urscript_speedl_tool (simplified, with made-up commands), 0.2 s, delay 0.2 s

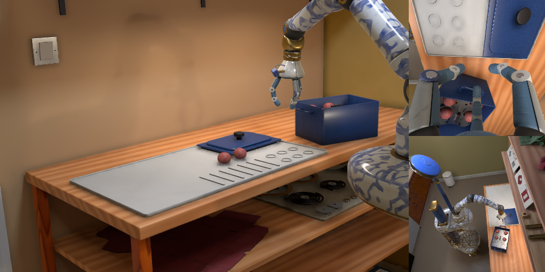R 274 353 1815, -8 100 4, -27 -6 96, 52, tips 0 -34 147, 29 17 147, -30 17 146. Base. Camera 505, -1 25 97, 100 4 0

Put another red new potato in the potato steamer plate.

speedl(in_tool([0.197, -0.096, 0.064, 0.02, -0.13, -0.04]), a=5)
rq_move(162)
set_thumb([0.000, 0.000, 0.000])
set_index([0.000, 0.000, 0.000])
set_middle([0.000, 0.000, 0.000])
set_base([0.000, 0.000, 0.00])
